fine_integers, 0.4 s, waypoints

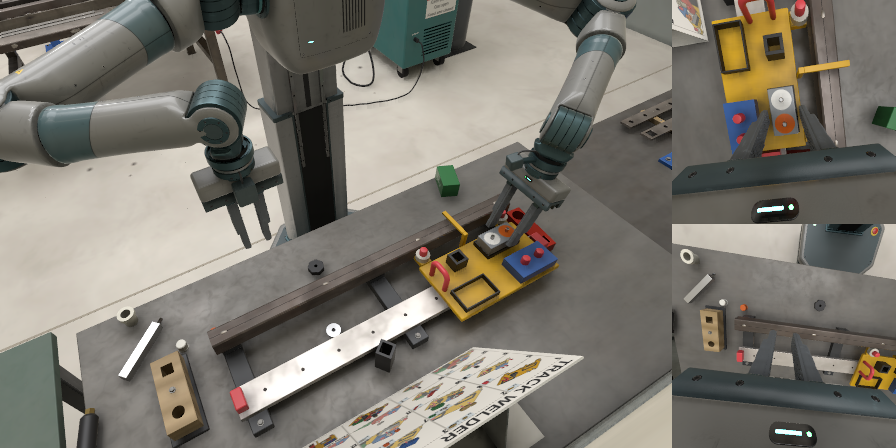R 425 -356 258, 0 0 -100, 5 100 0, 28. L 580 147 99, -2 -26 -97, -100 4 0, 54. Base. Camera 926 -448 835, -58 30 -76, 51 86 -5
42526,-35623,25839,806,31405,14,2759,57953,14661,9880,20310,-21212,2639,5359,0,0,0

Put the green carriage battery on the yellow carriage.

42517,-35653,25821,808,31403,25,2759,52026,16340,13144,19442,-22658,1822,9359,-4,-6,-3
